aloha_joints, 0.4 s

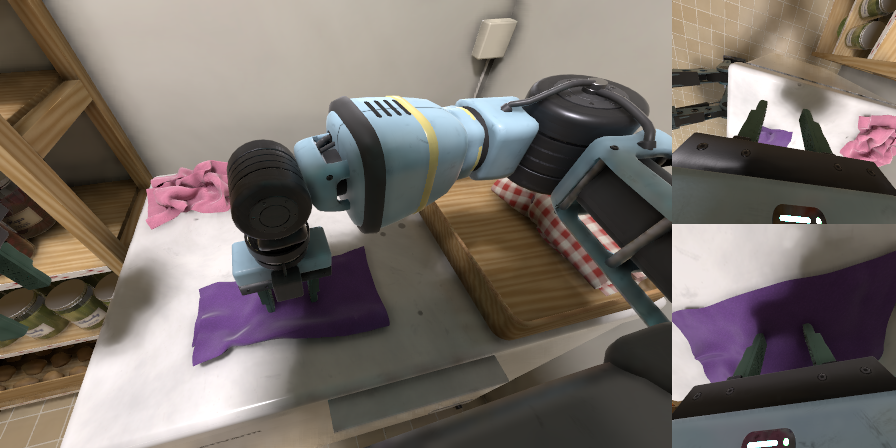R joints 125 17 -93 110 92 -86 93, 414 -7 15, -1 2 -100, 0 -100 -2, 52. L joints 147 58 -98 122 -71 95 -26, 419 256 130, 0 0 -100, 100 0 0, 46. Torso joints 341. Base. Camera 212 -21 390, 65 -18 -74, -26 -96 0
[2.563, 1.012, -1.707, 2.131, -1.245, 1.650, -0.455, 0.42, 2.175, 0.291, -1.624, 1.920, 1.613, -1.501, 1.621, 0.48, 0.341, 0.000, 0.000, 0.000]

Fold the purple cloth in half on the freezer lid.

[2.562, 1.012, -1.707, 2.129, -1.245, 1.649, -0.456, 0.42, 2.165, 0.291, -1.631, 1.917, 1.601, -1.494, 1.620, 0.48, 0.341, 0.000, 0.000, 0.000]
